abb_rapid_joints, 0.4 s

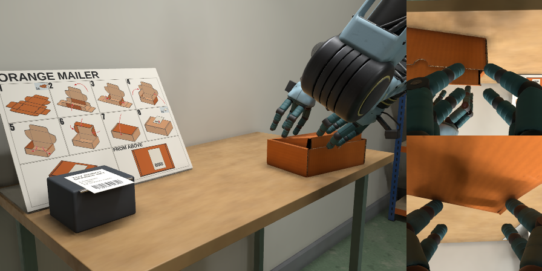R joints 25 9 -39 93 17 -81 -61, 525 -28 877, 39 19 -90, -22 97 11, 75, tips 18 -45 131, 19 46 131, -19 45 131, -19 -45 131. L joints 29 30 -87 126 -15 -93 -6, 359 37 886, 71 -3 -71, 5 100 0, 22, tips 18 19 131, 19 -19 131, -19 -20 131, -19 20 131. Torso joints 766. Base. Camera -28 841 1057, 70 -69 -19, -70 -71 -1
T_ROB_R: MoveAbsJ [25.1,8.6,-39.3,92.5,16.6,-81.3,-60.9], vmax, fine, tool0;
T_ROB_R: g_MoveTo 74.9;
T_ROB_R: Set_thumb [17.9,-45.4,130.5];
T_ROB_R: Set_index [18.6,45.7,131.1];
T_ROB_R: Set_middle [-18.6,44.8,131.2];
T_ROB_R: Set_ring [-18.6,-45.0,131.4];
T_ROB_L: MoveAbsJ [28.6,30.3,-87.1,125.9,-15.0,-92.9,-5.6], vmax, fine, tool0;
T_ROB_L: g_MoveTo 22.4;
T_ROB_L: Set_thumb [18.5,19.3,131.0];
T_ROB_L: Set_index [18.6,-19.3,131.2];
T_ROB_L: Set_middle [-18.6,-19.6,131.5];
T_ROB_L: Set_ring [-18.6,19.8,130.9];
Set_torso [765.7];
Set_base [0.0,0.0,0.0];

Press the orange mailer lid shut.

T_ROB_R: MoveAbsJ [28.0,2.7,-39.0,87.6,11.8,-94.8,-48.8], vmax, fine, tool0;
T_ROB_R: g_MoveTo 72.4;
T_ROB_R: Set_thumb [18.9,-45.6,131.4];
T_ROB_R: Set_index [18.6,43.5,132.1];
T_ROB_R: Set_middle [-18.6,45.1,131.2];
T_ROB_R: Set_ring [-18.6,-45.3,131.4];
T_ROB_L: MoveAbsJ [28.6,30.3,-87.2,126.0,-15.0,-92.9,-5.6], vmax, fine, tool0;
T_ROB_L: g_MoveTo 23.1;
T_ROB_L: Set_thumb [18.5,19.7,131.0];
T_ROB_L: Set_index [18.6,-20.3,131.1];
T_ROB_L: Set_middle [-18.6,-19.3,131.4];
T_ROB_L: Set_ring [-18.6,20.0,130.9];
Set_base [0.0,-0.1,0.0];
